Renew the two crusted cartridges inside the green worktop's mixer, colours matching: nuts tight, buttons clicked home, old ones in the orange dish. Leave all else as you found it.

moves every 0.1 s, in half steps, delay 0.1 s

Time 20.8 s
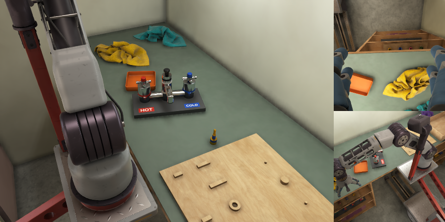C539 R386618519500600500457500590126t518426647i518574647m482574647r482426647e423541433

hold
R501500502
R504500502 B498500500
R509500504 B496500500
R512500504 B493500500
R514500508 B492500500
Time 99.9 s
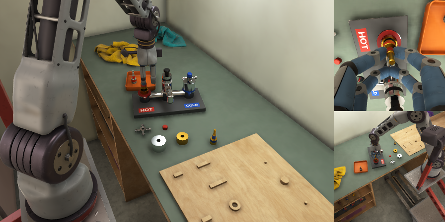C539 R478648470499600506490494599005t518491646i518513646m482505645r482495645e451523401

R500516500
R500514500
R500512500
R499516498
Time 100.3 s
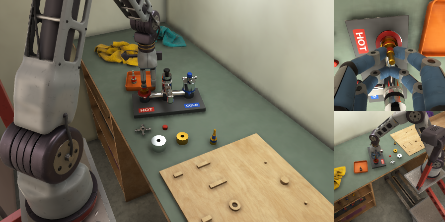C539 R478651470500600506490494599005t518491646i518513646m482505645r482495645e452524403

R499518498500500500500
R499518498
R500516500
hold
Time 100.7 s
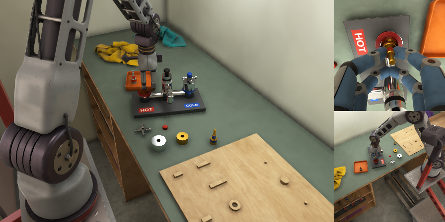C539 R478653470499600507490493599005t518491646i518513646m482505645r482495645e452525404

hold
R499510498
R499506498t500516492i500477489m500478488r500522488
R499502498t500506498i500492497m500492497r500508497
Rt500499500i500500501m500501500r500499500
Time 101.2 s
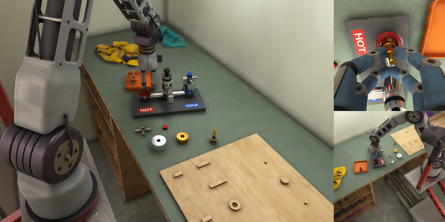C539 R478653470499600507490493599006t518491646i518513646m482505645r482495645e452525404

R500502500i500501500
R500502500t500499500
Rt500499499i500500499m500500499r500500499
Rt500497500i500502500m500502500r500498500
Rt500492500i500507500m500509500r500491500
Rt500491501i500508500m500510501r500489501
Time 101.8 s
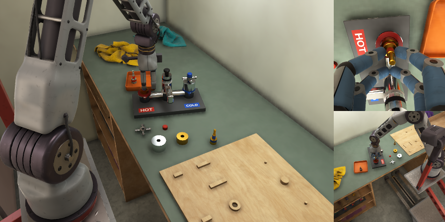C539 R478653470499600506490494599013t518487646i518516646m482508645r482492645e452525404

Rt500495501i500505500m500509501
R500490500
R500470500t500497500i500503500m500506500r500494500
R500444500t500494500i500507500m500508500r500492500
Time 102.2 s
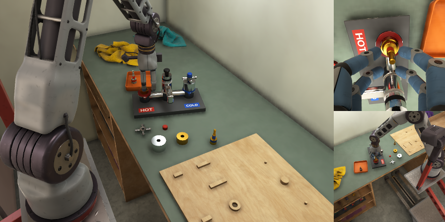C539 R478652470500600506490494599025t518480647i518522646m482518646r482482646e452525403

R502416499t500493500m500508500r500492500
R512420478i500504500
R531446448i500500501
R546486422497500499500i500499500
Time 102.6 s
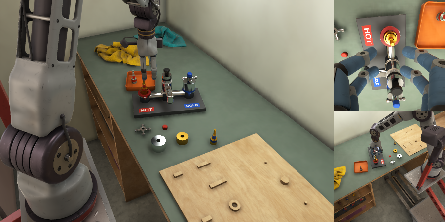C539 R481636465500600507490493599039t518473647i518528646m482526646r482474646e449518392

R551518412496500500500
R553538411496500500500i500499500
R552542409496500500500
R552540409
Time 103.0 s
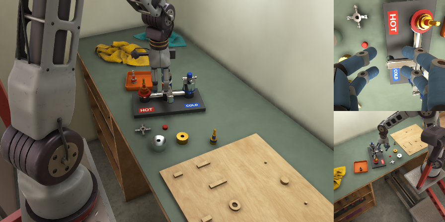C539 R491641449499600504490496599038t518473647i518527646m482527646r482473646e452516386

R553540408494500499500
R553540408
R553542411
R546550419497500499500
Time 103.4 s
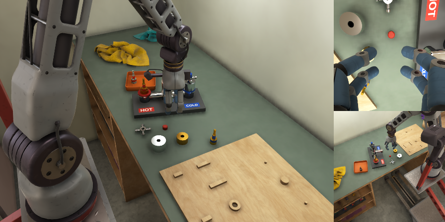C539 R504650427500600502490498599038t518473647i518527647m482527646r482473646e460517381

R535566436
R523566457497500499500
R512554478497500499500
R503532493
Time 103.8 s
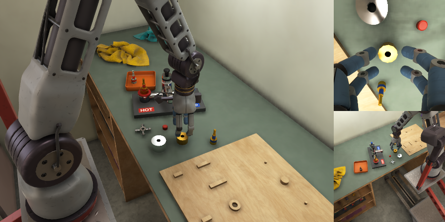C539 R509662417499600501490499599038t518473647i518527647m482527646r482473646e468520383

R500514500
hold
hold
hold
hold
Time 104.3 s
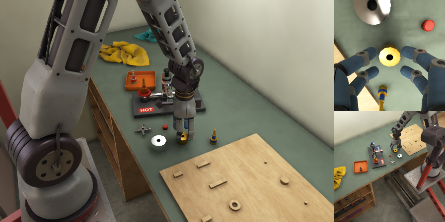C539 R509665417500600500490500599038t518473647i518527647m482527646r482473646e471522385

R500510500
R500522500
R501528502
R500526500t500502500i500498500m500499500r500501500
R500520500t500505500i500495500m500496500r500504500
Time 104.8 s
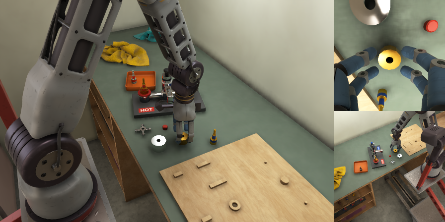C539 R509668417500600500490500599038t518473647i518527647m482527646r482473646e473524387

R500512500t500505500i500495500
Rt500505500i500495500m500496500r500504500
Rt500505500i500495500m500496500r500504500
R500500500t500505500i500495500m500496500r500504500
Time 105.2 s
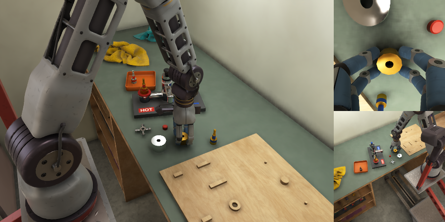C539 R510671417500600500490500599027t518478647i518522647m482523646r482477646e475526388

Rt500505500i500495500m500496500r500504500
Rt500500499i500500499m500501500r500504500
Rt500505498i500493498m500495499r500505499
Rt500514494i500481492m500482493r500517493
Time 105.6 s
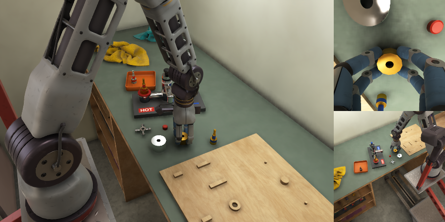C539 R509671417500600500490500599023t518481647i518520647m482521647r482480647e475526388

Rt500518493i500475489m500475490r500522490
R500498500i500477490m500477491
R500482500
R499462503t499515494m500479492
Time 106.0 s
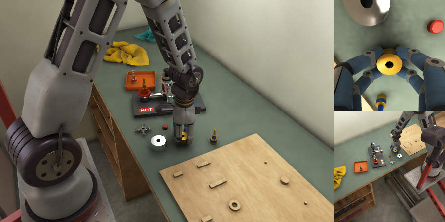C539 R509671417500600500490500599017t519484646i518517646m482518646r482482646e475526388

R495438510
R488420522
R473418540t499517493i500475489m500476490r500524490
R460428558t499519491i500472486m500473487r500526487
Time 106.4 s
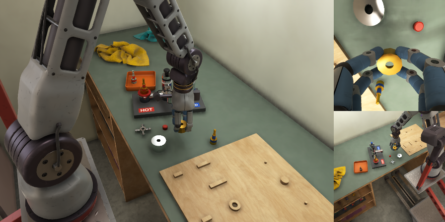C539 R508657420500600500490500599017t519484646i518517646m482518646r482482646e467520383

R451444573t499521490i500469484m500471485r500529485
R448458579
R446468583500500500500i500470485r500529486
R444468584
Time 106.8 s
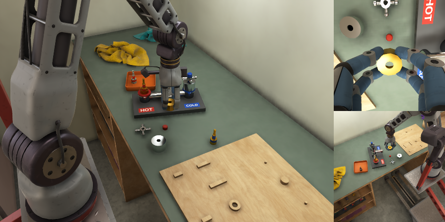C539 R497646436500600500490500599016t519484646i518517646m482517645r482483645e457516383

R444468584
R444470584
R445470586
R445470586
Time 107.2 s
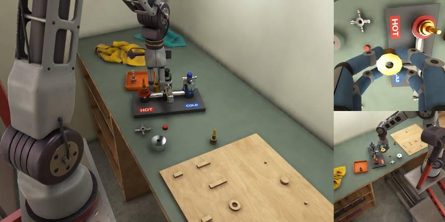C539 R485639453500600500490500599016t519484646i518517646m482517645r482483645e451517388

R448478579
R453488569
R471508544
R487520520
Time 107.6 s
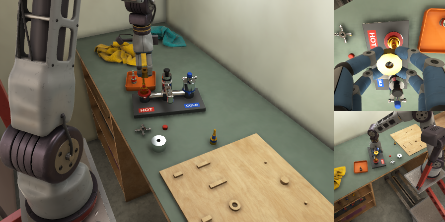C539 R474636470500600500490500599016t519484646i518517646m482517645r482483645e447520397

R498518504
R500506500
hold
R500500500
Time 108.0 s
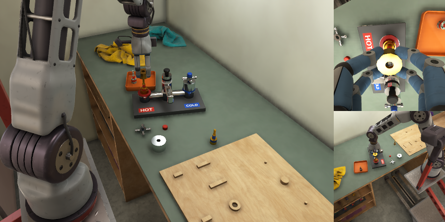C539 R474639470500600500490500599016t519484646i518517646m482517645r482483645e447521399

R500502500
R499514498
R499526498
R498538501
R498544501
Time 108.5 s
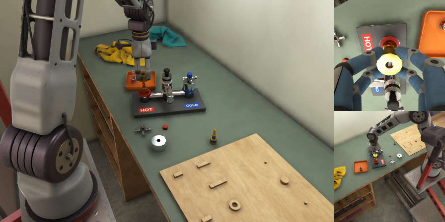C539 R474644470500600500490500599016t519484646i518517646m482517645r482483645e448522401

R500544500
R499540498
R499532498
R500524500
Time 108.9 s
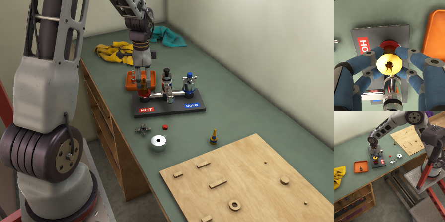C539 R473651470500600500490500599016t519484646i518517646m482517645r482483645e449525405

R500520500
R500516500
R500510500
hold
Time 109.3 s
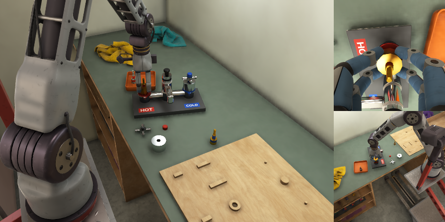C539 R474655470500600500490500599016t519484646i518517646m482517645r482483645e450526407

hold
R500504500500528500500
R500504500500560500500
R500504500499588498500
R499504498499606498500
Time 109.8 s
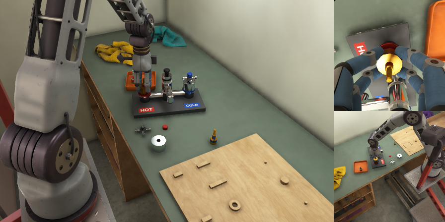C539 R474655470500600500510500600016t519484646i518516646m482517645r482483645e450526407

R499504498500614500500i501470485m501471485r501529485
R499504498500616500500i501470485m501471485r501529485
R499504498498616501500i501470485m501471485r501529485
R499504498498616501500i501470485m501471485r501529485
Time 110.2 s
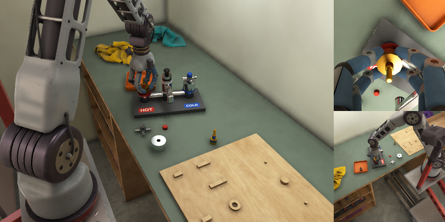C539 R474655470500600500583500555016t519485646i518517646m482517645r482483645e450527407

R499504498499616498500i501470485m501471485r501529485
R499504498499616498500i501470485m501471485r501529485
R499502498500618500500i501470485m501471485r501529485
R499502498498618501500i501470485m501471485r501529485
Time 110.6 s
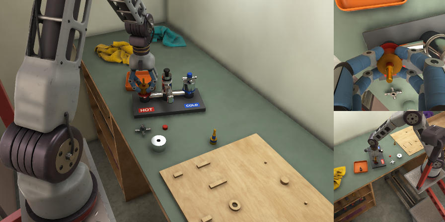C539 R474655471500600501599500486016t519485646i518517646m482517645r482483645e450526407

R499502498498616501500i501470485m501471485r501529485
R499502498497616499500i502470485m502471485r502529485
R499502498499616498500i502470485m502471485r502529485
R499504498499612498500t499516493i501477490m501477490r501522490
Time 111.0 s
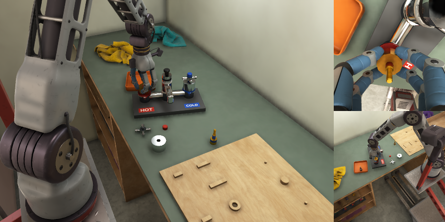C539 R474655471500600500555500417016t519485646i518517646m482517645r482483645e450527407

R499504498500598500500t500505498i500492497m500492497r500508497
R499502498498578501500t500499500i500500501m500500501r500500501
R499500498498544501500i500501500m500501500r500499500
R500498500
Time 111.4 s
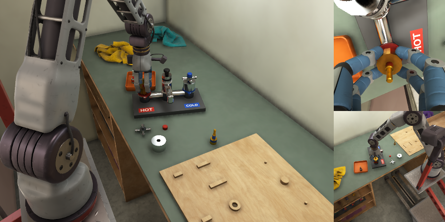C539 R474655470500600500488500401018t519483646i518518646m482518646r482481646e450526407

R500498500500502500500t500500499i500500499m500500499r500500499
R500498500500496500500t500498499i500502499m500502499r500498499
R500498500500472500500t499494500i500506500m500506500r500494500
R500498500500442500500t499492501i500507501m500508501r500493501
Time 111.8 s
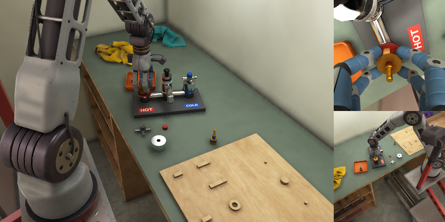C539 R474655470500600500482500402022t520481646i518519646m482520646r482480645e450526407

R500500500501412502500t499494501m500505501r500495501
R500500500501394502500t500498501i500502501m500501501r500499501
R500500500500388500500
R500500500500386500500t500501500
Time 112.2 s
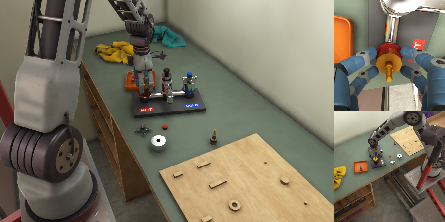C539 R474655470500600500539500408036t519474647i518526647m482526646r482474646e450526407

R500500500500384500500
R502500499501384502500
R500500500501386502500
R500500500500386500500
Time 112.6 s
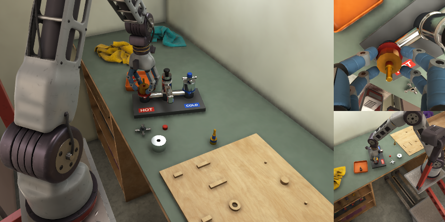C539 R474655470500600500594500467035t519475647i518526647m482526647r482474647e450526407

R500500500500384500500
R500500500500384500500
R500500500500386500500
R500500500498386501500
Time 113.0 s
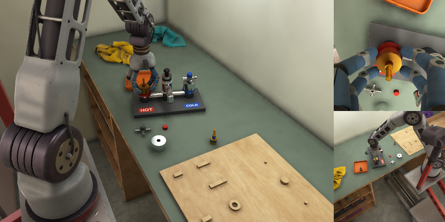C539 R474655470500600500588500547035t519475647i518526647m482525647r482474647e450526407

R500500500499386503500
R500500500501384502500
R500500500501384502500
R500500500500384500500
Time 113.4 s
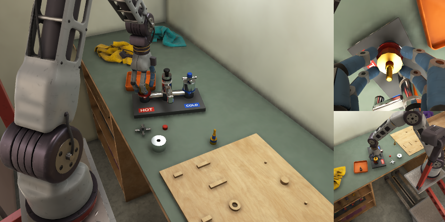C539 R474655470500600500524500597035t519475647i518526647m482525647r482474647e450526407

R501500502500386500500
R500500500500386500500
R500500500500386500500
R500500500501384502500
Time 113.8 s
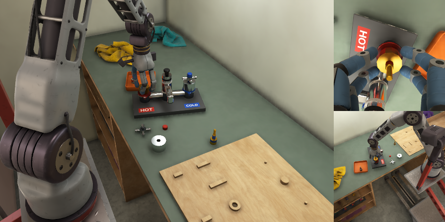C539 R474655470500600500445500583035t519475647i518526647m482525647r482474647e450526407

R500500500501384502500
R500500500500386500500
R500500500500386500500
R500500500500384500500
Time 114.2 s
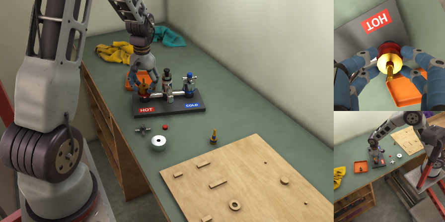C539 R474655470500600500400500505035t519475647i518526647m482525647r482474647e450526407

R500500500500384500500
R500500500500388500500t500502500i500497500m500498500r500502500
R500500500500402500500t500505500i500494500m500495500r500505500
R500500500500422500500t500505500m500495500r500505500
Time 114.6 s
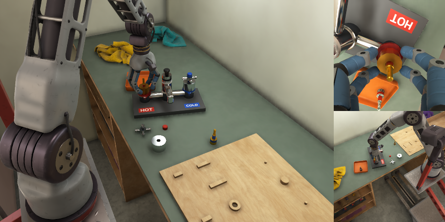C539 R474655470500600500422500437034t519475647i518525647m482525647r482475647e450526407

R500500500500456500500t500505500i500494500m500495500r500505500
Rt500505500i500494500m500495500r500505500
R500500500500498500500t500505500i500494500m500499500r500505500
Rt500505498i500492497m500492497r500508497
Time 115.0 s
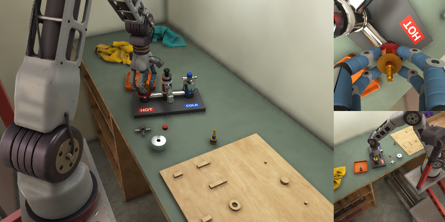C539 R474655470500600500450500414022t519481647i518519647m482520647r482480647e450526407

Rt500513495i500480491m500480492r500520492
Rt500515493i500475488m500475489r500523489
R500500500500504500500i500477489m500477490
R500500500500528500500
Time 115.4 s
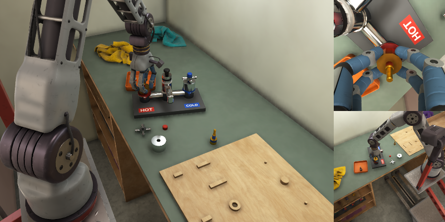C539 R474655470500600500449500414017t519484646i518517646m482518646r482482646e450526407

R500498500500558500500
R500498500500588500500
R500498500500606500500
R500498500500612500500
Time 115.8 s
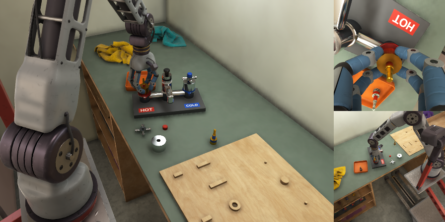C539 R474655470500600500416500446017t519484646i518517646m482518646r482482646e450526407

R500498500500614500500t499516493i500475488m500476489r500525489
R500498500499616498500t499518492i500472486m500473487r500528487
R500498500499616498500t499520491i500469484m500470485r500530485
R500498500500616500500
